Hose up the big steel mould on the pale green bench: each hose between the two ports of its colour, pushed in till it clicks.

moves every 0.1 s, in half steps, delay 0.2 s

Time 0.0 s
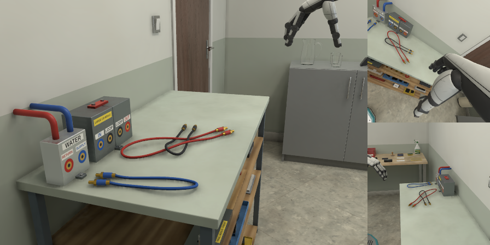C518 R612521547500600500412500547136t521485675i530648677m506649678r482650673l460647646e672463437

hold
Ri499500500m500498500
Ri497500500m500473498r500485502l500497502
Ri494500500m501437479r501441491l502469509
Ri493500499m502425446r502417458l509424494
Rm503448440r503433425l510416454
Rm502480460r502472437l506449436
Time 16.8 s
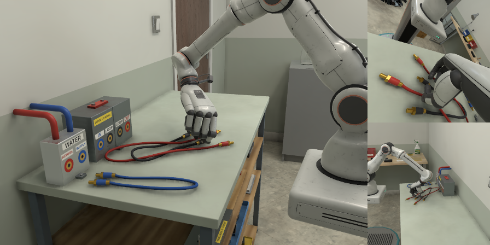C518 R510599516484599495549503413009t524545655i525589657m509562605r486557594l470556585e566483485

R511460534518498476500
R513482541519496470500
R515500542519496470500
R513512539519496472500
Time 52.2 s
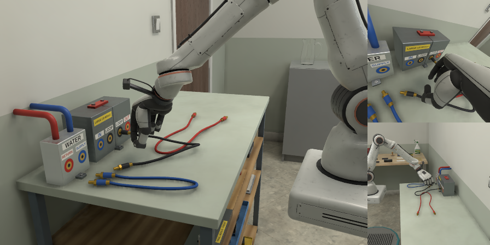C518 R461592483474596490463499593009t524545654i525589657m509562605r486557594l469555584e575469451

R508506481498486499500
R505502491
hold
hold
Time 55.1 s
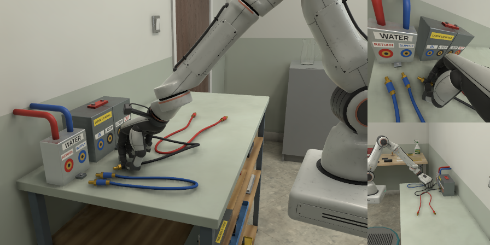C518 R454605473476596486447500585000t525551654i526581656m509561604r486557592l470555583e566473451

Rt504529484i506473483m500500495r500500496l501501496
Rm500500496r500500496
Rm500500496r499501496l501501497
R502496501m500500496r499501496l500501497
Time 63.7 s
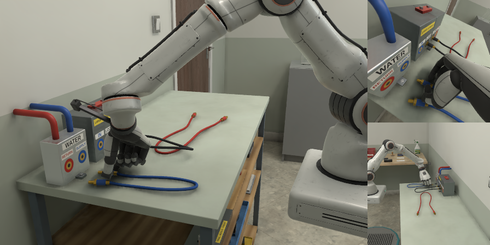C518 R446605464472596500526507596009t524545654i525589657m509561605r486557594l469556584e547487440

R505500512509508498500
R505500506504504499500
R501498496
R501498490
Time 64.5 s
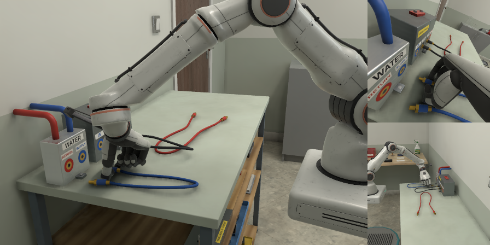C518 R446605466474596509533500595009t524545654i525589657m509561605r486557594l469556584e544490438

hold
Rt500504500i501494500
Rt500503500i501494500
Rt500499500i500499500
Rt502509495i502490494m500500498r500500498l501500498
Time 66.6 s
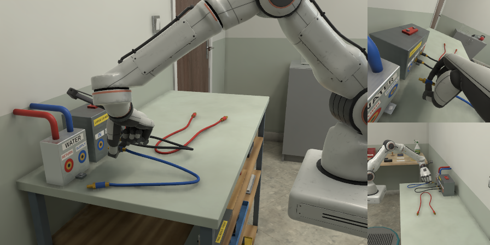C518 R451594479478596519536490593000t524552653i526580656m509564589r486560580l469560572e548486442

R495504517504502499500
R498500506
hold
hold
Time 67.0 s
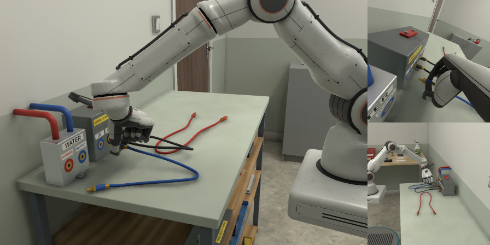C518 R450595484480595523537486592000t524552653i526580656m509564589r485561579l469560572e545489443

hold
R493498504500502500500
R481500509500504500500
R474500511500506500500
R472500510500506500500
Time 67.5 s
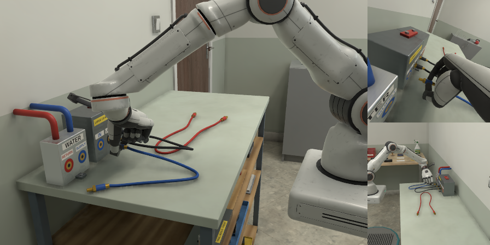C518 R448595485480595523538486591000t524552653i526580656m509564589r485561579l469560572e543491443

R474498509
R479500508
R483498509499500502500
R488498507
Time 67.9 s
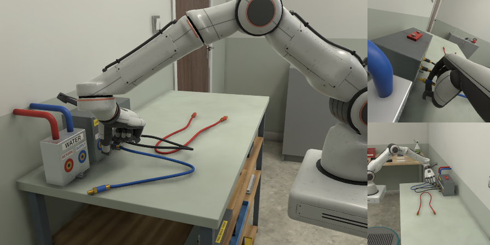C518 R442596487481595524541485590000t524552653i526580656m509564589r485561579l469560572e538497444

R494498505
hold
hold
R493496504
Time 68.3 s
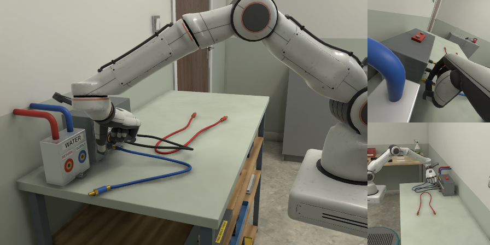C518 R440596488481595524541486590000t524552653i526581656m509564589r485561579l469560572e537498444

R488496507500502500500
R483496507500506500500
R484498506500510500500
R483496507500510500500
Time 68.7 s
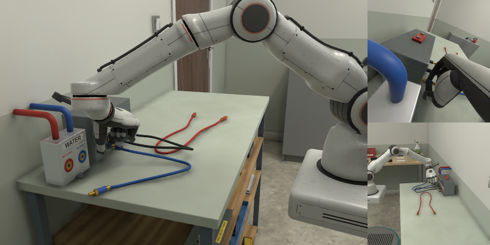C518 R438595489481595524543486589000t523552653i526581656m509564589r485561579l469560572e535500445

R481496509500508500500
R483496507500504500500
hold
hold
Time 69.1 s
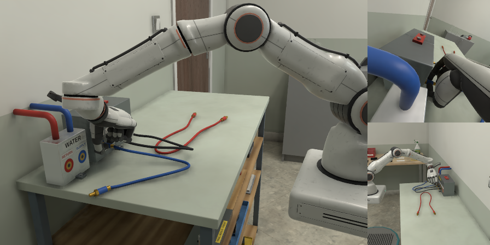C518 R437595489482595525549486586000t519553653i526581656m509564589r485561579l469560572e533504445

hold
R489494507
hold
R489494507
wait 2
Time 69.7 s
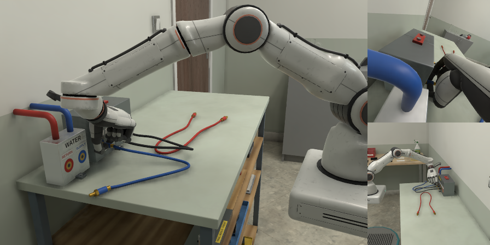C518 R437595489482595525550486586000t519553653i526581656m509564589r485561579l469560572e533504445

R494496505501492498500t505515493i503484491
R501498502501486498500t500501499i500498499
R502498501t500499500i500501500
Rt500499500
Rt500499500i500501500
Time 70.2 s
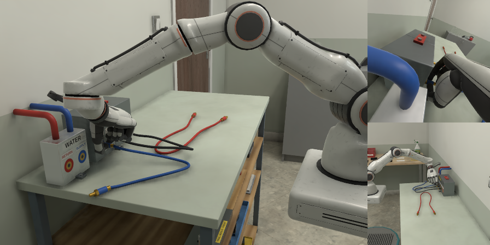C518 R437595489481595525544486588001t519551653i526582656m509564589r485561579l469560572e535501445

R503498503500498500500t500498500i500501500
Rt502495500i499505499m500499505r500499502l500499502
R504498499t505494501i499506500m500498510r500497509l501497508
R511498497500496500500t505496501i499504500m500497511r500499507l501498505
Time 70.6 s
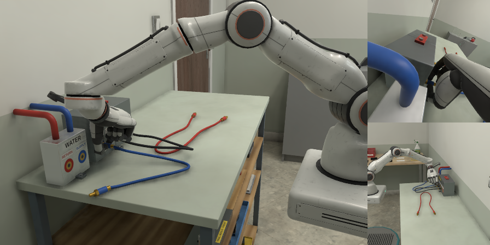C518 R437595489481595525543486589004t518549653i525584656m509564589r485561579l469560572e535501445

R520500496502492499500t504499501i500501500m499500508r500499504l502497505
R527500493502488499500i500499500m499500506r500500503l501498504
R530500490502486499500l501498504
R523498492502490499500r500500503
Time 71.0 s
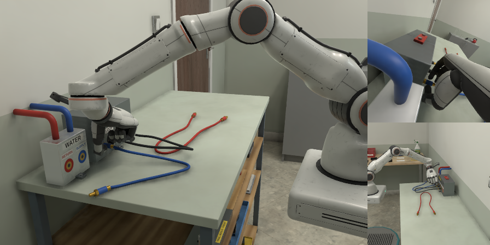C518 R439596488481595525540484591010t524544654i525589656m509562602r486558587l470556579e538497444

R512498495502494499500m500501501r500500503l500500502
R504500499m500501501r500500503
Rr500499502l500501502
Rt500502500i500497500r500499502
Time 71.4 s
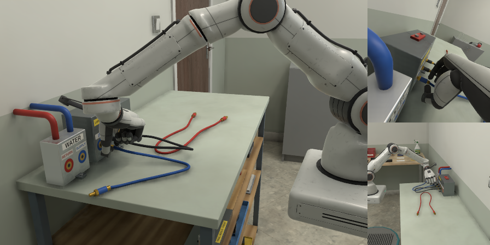C518 R443596487480595525533483593009t524545654i525589656m509561604r486558591l470555583e541493443

Rt500505500i501495500m500500501
hold
Rt500503500i501495500
Rt500502500i500495500
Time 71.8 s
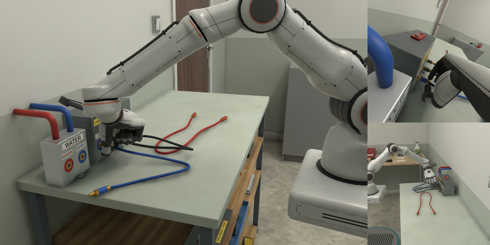C518 R443596487480595525533483593003t525549654i526585657m509561605r486557594l469555585e541493444

Rt500502500i500495500
Rt500503500i500495500
Rt500504500i500500499
Rt500504498i501495497m500500499r500500499l501500499
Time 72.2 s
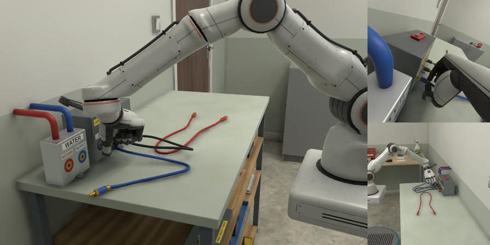C518 R443596487480595525533483593000t524551655i526580657m509561605r486557594l469555585e541493444

Rt502516491i503483490m500500496r500500496l501501497
Rt504526485i506473483m500499495l501501496
Rt504529483i506472481m500500495r500500496l501501496
Ri506472481m500500495r500500496l501501496
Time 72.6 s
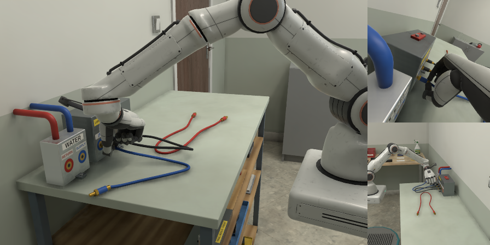C518 R443596487480595525533483593000t525553654i526578656m509561602r486557591l470556582e541493444

Rm500500496r500501496
Rm500500496r500501496l500501497
Rm500500496r500501496l500501497
Rm500500496r500501496l500501497
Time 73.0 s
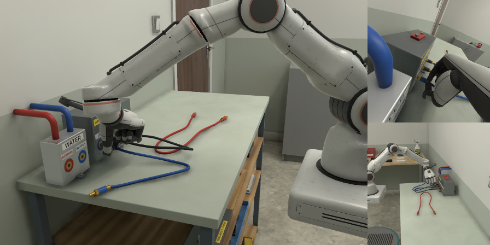C518 R443596487480595525533483593000t525553654i526578656m509561596r486558586l470558577e541493444

Rm500500496r500501496l500501497
R499492502
R499490502m500502498r499502498l500501498
R493490504
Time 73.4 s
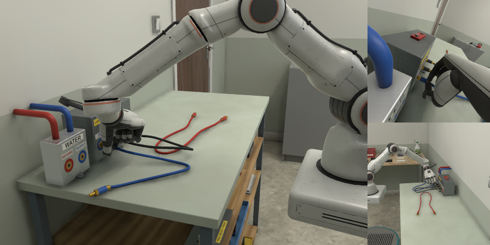C518 R443596487480595525533483593000t525553654i526578656m509561591r486559581l469559573e541493444

R488492507499502502500
R481494509499506502500t505529482i506472481m500501499r500501499
R474494509500510500500
R472494508502510501500
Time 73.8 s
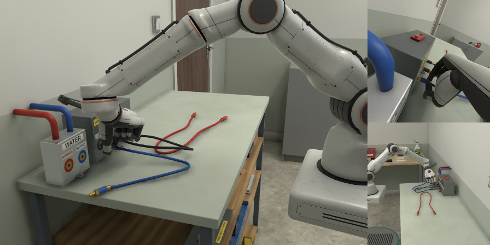C518 R442595488481595525536483592000t522554654i526578656m509564590r486560580l469560572e539495444

R470492510501506502500
R470494510
R474494509500500500500
hold
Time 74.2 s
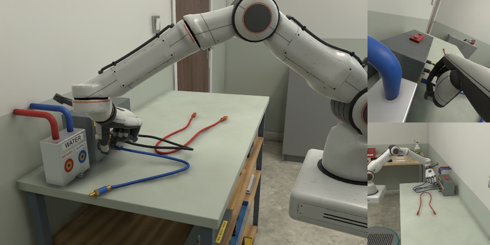C518 R441595488482595527542483589000t520554654i526578656m509564589r486561579l469560572e537499444

hold
hold
hold
R489496507501488498500
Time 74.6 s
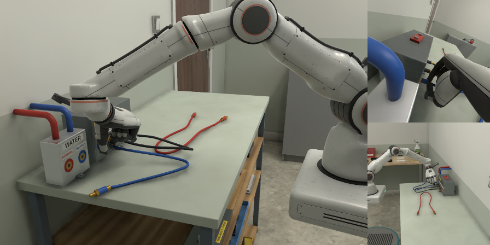C518 R441595488482595527543483589000t520554654i526578656m509564589r486561579l469560572e536499444

R499496504501484498500t508521488i505480487m500500503r500499502l501499502
R499496502501488498500t505505496i501496496m500499506r500499505l501497507
Rt504493500i499509500m500496511r500497512l502495508
Rt504491501i499511501m500498512l501498508
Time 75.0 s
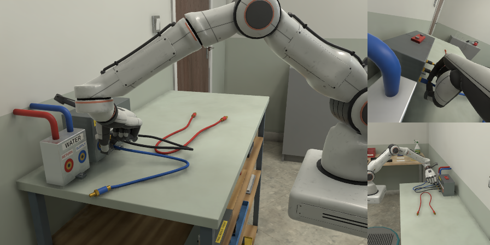C518 R441595488480594526537482591000t521553654i526579656m509563592r486560582l469558575e538496444

R499494504498498499500t503491502i499510502r500499507l500499505
R508486502t501496501i499504501m499502505
R512470495500498500500i499500500m499501502r500500502l500500502
R514462481498488499500t499501500i500498500m500500501
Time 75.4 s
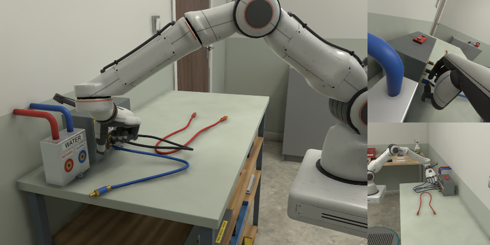C518 R440594488480595525536483592011t525544655i525590657m509562604r486557593l469555583e539495444

R516464467496476501500
R518478460495468503500
R518490455495464503500
R516498455494464500500
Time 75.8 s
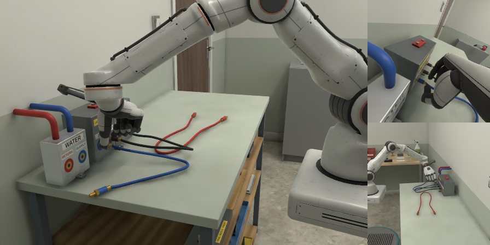C518 R443587482476595520521485597009t524545655i525589657m509562605r486557594l469555585e548486443

R514498454494464500500
R516500455494464500500
R516502455492464500500
R513506456492464498500
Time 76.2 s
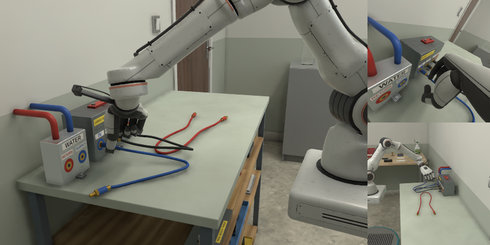C518 R445588471472595509494489599009t524545655i525589657m509562605r486557594l469555585e559478442

R513506456494464498500
R514508454494464498500
R516508455492462498500
R515510457492464498500
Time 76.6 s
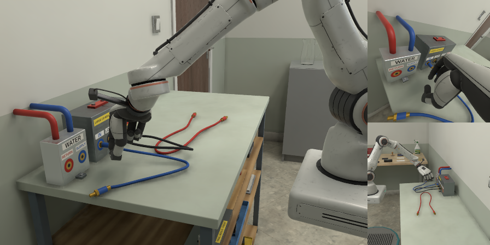C518 R448590460472596497467493594009t524545655i525588657m509562605r486557594l469555585e566473442

R513510458492464498500
R511512457494466498500
R511508464494470498500
R510506474496478499500
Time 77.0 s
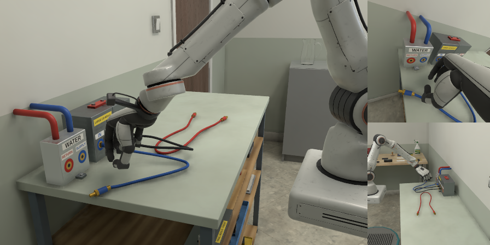C518 R451592450476596487443498582009t524545655i525588657m509562605r486557594l469555585e571471443

R507504485496486499500
R504502493498492499500
R502498499498496499500
hold
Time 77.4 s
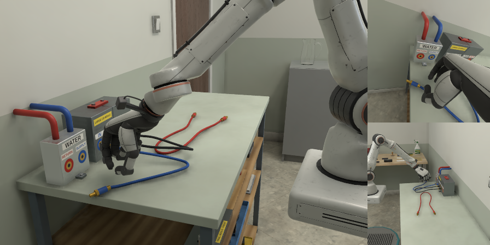C518 R452594445479596482433500575009t524545655i525588657m509562605r486557594l469555585e572470443

hold
hold
R494506492
R486514483
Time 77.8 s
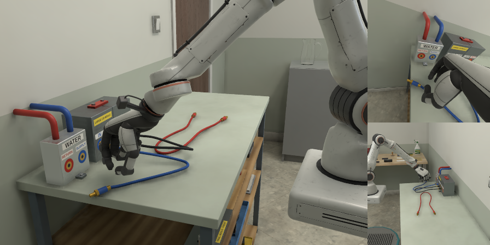C518 R452594445480596481433500574009t524545655i525588657m509562605r486557594l469555585e572470443

R476524474
R472532469
R480536475
R491534489t500502500i500497500
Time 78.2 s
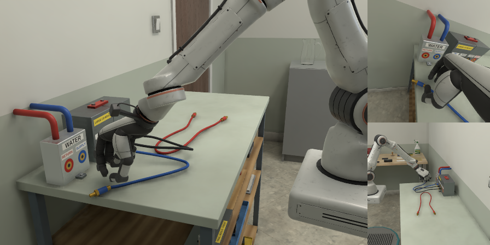C518 R447599440480596481433501574009t524545655i525588657m509562605r486557594l469555585e565473441

R499522498t500504500i500494500
R502508501t500504500
Rt500504499i501494499
Rt500503499i501494499
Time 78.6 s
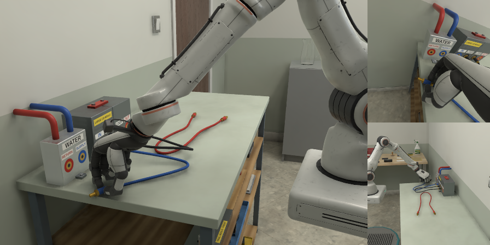C518 R445605438480596481433500574004t524548655i525584657m509561605r486557594l469555585e561476440

R502498501t500499499i500499499
Rt501509495i502490494m500500498r500500498l501500498
Rt503521489i504480487m500500495r500500496l501501496
Rt504529484i506474482r500500496
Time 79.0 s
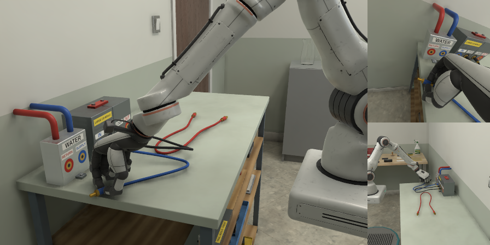C518 R445605438480596481433500574000t524549654i526581656m509561604r486557593l470555584e561476440

Ri505475483m500500495r500500496l501501496
Rt504529485i505473483m500500496r500500496l501501497
Rt504528484m500500496r500500496l501501497
Rt504528484i506473482m500500496r500501496l500501497
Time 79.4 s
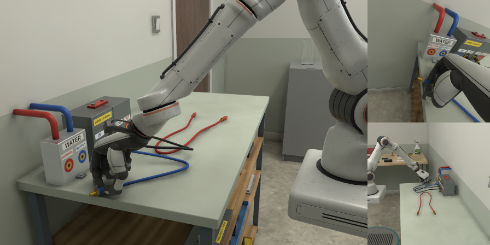C518 R445605438480596481433500574000t525551654i526580656m509562598r486557588l470557579e561476440

Rm500500496r500501496l500501497
R503490503500504500500m500500496r499501496l500501497
R503476505500506500500m500501496r499501496l500501497
R503458511500514500500
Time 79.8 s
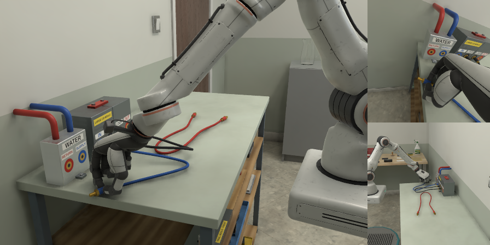C518 R446604438480596482434500575000t525551654i526580656m509562593r486558583l470558575e562476440

R503444518502526501500m500502498r500502498
R504450522502534501500
R505470525501536498500
R503486526501538498500
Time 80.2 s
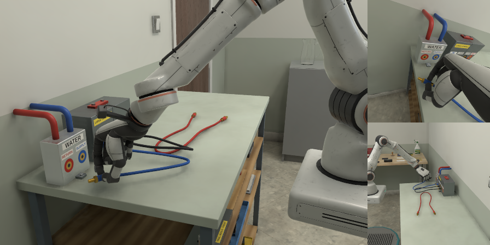C518 R446595442476596486447500585000t525551654i526580656m509564589r486560580l469559573e565474439

R503494526501538498500
R503498526501538498500
R503500526501538498500
R503500526501536498500
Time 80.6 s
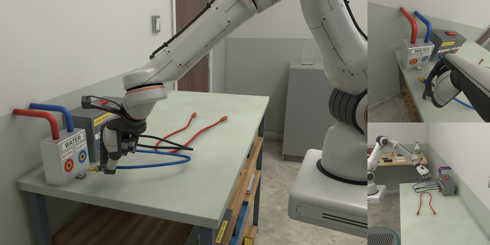C518 R446593447474596492473501596000t524551654i526580656m509564589r486560580l469559573e561476438

R503500526501538498500
R505500526502538499500
R503502526502536499500
R501502525501536498500
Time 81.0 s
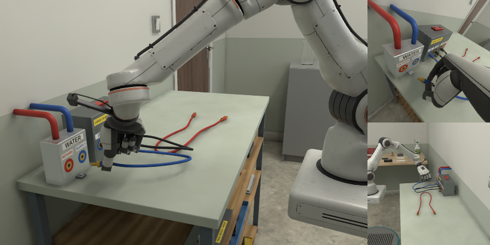C518 R446593453474597500501500600000t524551654i526580656m509564589r486560580l469559573e555481437

R498502527501538498500
R493504525500532500500
R485504523500524500500
R487504517500516500500
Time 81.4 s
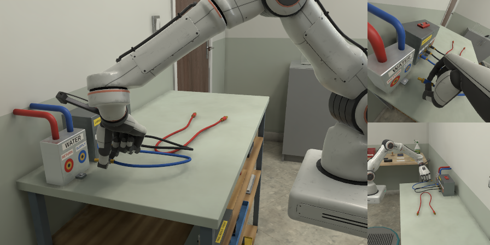C518 R445594459475597507527500596000t524551654i526580656m509564589r486560580l469559573e548487437

R491502510
R496500505
hold
hold
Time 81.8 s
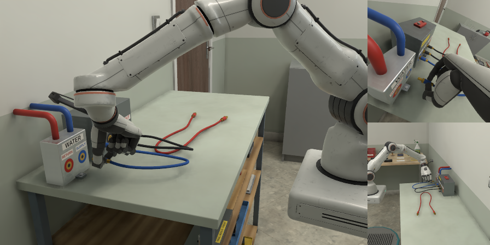C518 R442595462476597508534500594000t524551654i526580656m509564589r486560580l469559573e544491437

hold
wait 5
R493496504501502498500
R483494507
R476494510499504498500
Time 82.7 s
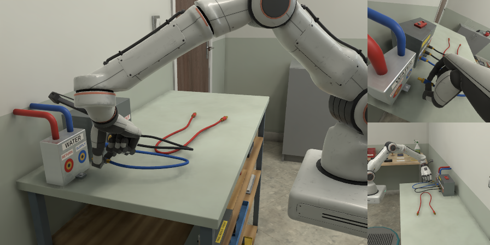C518 R442595462476597508534500594000t524551654i526580656m509564589r486560580l469559573e543492437

R476496510
R476496510
R481498509
R485496508
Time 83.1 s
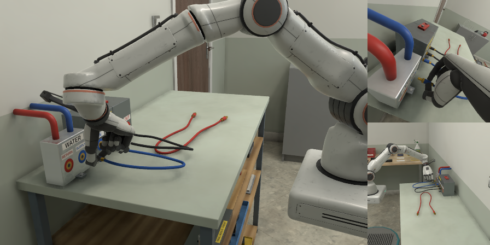C518 R436595463478597509536500593000t524551654i526580656m509564589r486560580l469559573e539497438

R488496507
hold
hold
hold
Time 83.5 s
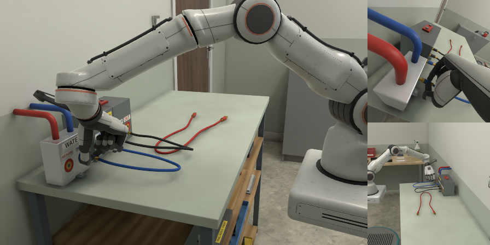C518 R433595465478597508536500593000t524552654i526580656m509564589r486560580l469559573e537499438

R495498503500502500500
R490496505500504500500
R485496508500506500500
R481494509499508502500
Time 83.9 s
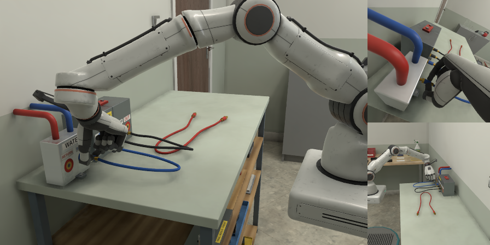C518 R432595465478597509537500593000t524552654i526580656m509564589r486560580l469559573e536501438

R483496507499510502500
R485494508499508502500
R488496507500504500500
hold
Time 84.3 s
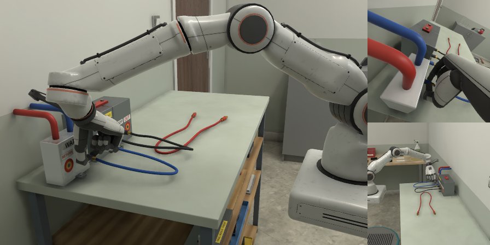C518 R430595465479597510543501590000t521552654i526580657m509564589r486560580l469559573e533505438

hold
R489494507502500501500
hold
R489494507500500500500
